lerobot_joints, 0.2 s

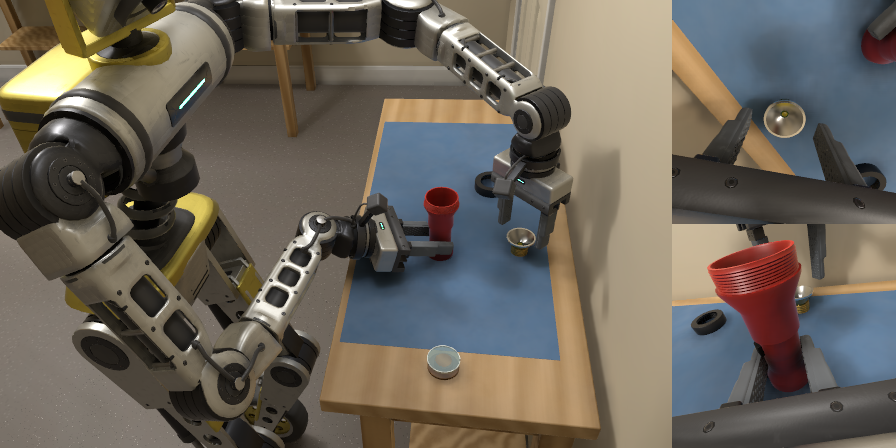R joints 29 9 -82 99 -40 -59 -104, 422 124 30, 87 43 -26, 44 -90 0, 34. L joints 85 25 -98 67 90 -79 -85, 547 150 52, 0 0 -100, -78 62 0, 66. Torso joints 430. Base. Camera 519 -628 725, -26 71 -65, 96 27 -8
{"right_j1.pos": 28.9, "right_j2.pos": 9.1, "right_j3.pos": -82.0, "right_j4.pos": 98.7, "right_j5.pos": -40.0, "right_j6.pos": -59.1, "right_j7.pos": -103.6, "right_grip.pos": 31, "left_j1.pos": 84.9, "left_j2.pos": 24.6, "left_j3.pos": -98.0, "left_j4.pos": 67.3, "left_j5.pos": 89.6, "left_j6.pos": -79.0, "left_j7.pos": -85.2, "left_grip.pos": 60, "t1.pos": 430.0, "forward.pos": 0.0, "left.pos": 0.0, "turn_left.pos": 0.0}

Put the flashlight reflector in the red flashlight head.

{"right_j1.pos": 28.9, "right_j2.pos": 9.1, "right_j3.pos": -82.0, "right_j4.pos": 98.6, "right_j5.pos": -40.1, "right_j6.pos": -59.0, "right_j7.pos": -103.6, "right_grip.pos": 0, "left_j1.pos": 84.3, "left_j2.pos": 24.4, "left_j3.pos": -98.7, "left_j4.pos": 67.1, "left_j5.pos": 89.4, "left_j6.pos": -77.9, "left_j7.pos": -85.3, "left_grip.pos": 60, "t1.pos": 430.2, "forward.pos": -0.1, "left.pos": 0.0, "turn_left.pos": 0.0}
